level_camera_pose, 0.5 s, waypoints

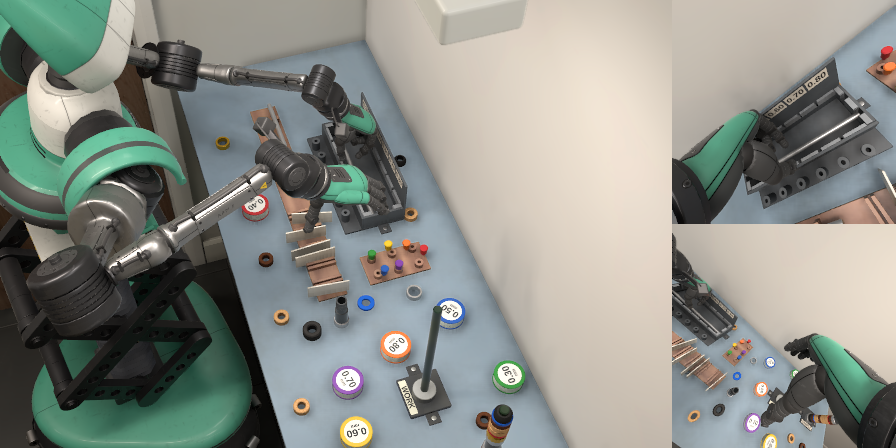R 6 1176 896, 0 100 0, 88 0 48, 96, tips 15 -12 123, 21 106 124, 4 106 125, -13 107 122, -28 104 102. L 32 1458 1265, -18 98 -6, -93 -19 -31, 11, tips 15 -27 125, 15 -63 125, 6 -43 72, -10 -41 63, -21 -39 58. Base. Camera 1540, 0 80 60, 100 0 0
R502794474500600500588500548096t500500500i500500500m500500500r500500500l500500500 L508865566482598494407481469011t500500500i500500500m500500500r500500500l500500500 B500500500

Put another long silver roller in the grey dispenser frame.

L507863566482598494407481469008t500497500i500501500m500499502r500501503
